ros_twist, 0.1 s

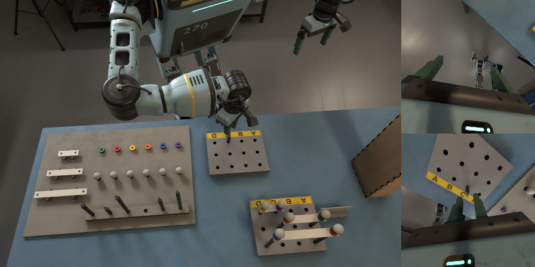R 457 -87 116, 2 0 -100, 41 -91 1, 25. L 332 300 229, 0 0 -100, 0 -100 0, 110. Base. Camera 881 -406 923, -47 23 -85, 44 90 0

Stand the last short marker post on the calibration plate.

right_twist: {linear: {x: 0.033, y: -0.219, z: 0.110}, angular: {x: 0.00, y: 0.00, z: 0.00}}
right_gripper: {position: 0.032}
left_twist: {linear: {x: 0.000, y: 0.000, z: 0.000}, angular: {x: 0.00, y: 0.00, z: 0.00}}
left_gripper: {position: 0.110}
cmd_vel: {linear: {x: 0.000, y: 0.000}, angular: {z: 0.00}}
